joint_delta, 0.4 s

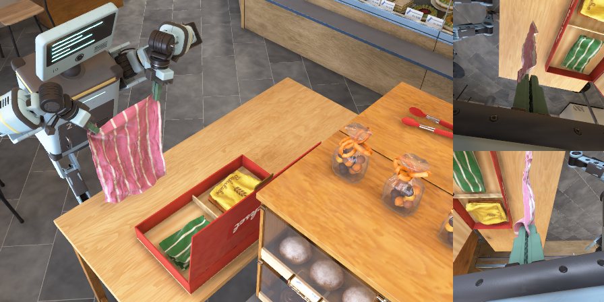R joints 152 39 -94 93 -44 84 138, 447 -112 466, 0 47 -88, -98 -18 -10, 2. L joints 148 37 -86 91 128 -100 -27, 445 146 465, 0 -27 -96, 100 -1 0, 2. Torso joints 434. Base. Camera 1583 -533 1433, -54 48 -69, 68 73 -2

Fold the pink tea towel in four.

R502499499498499504500498 L499502500501499501500498
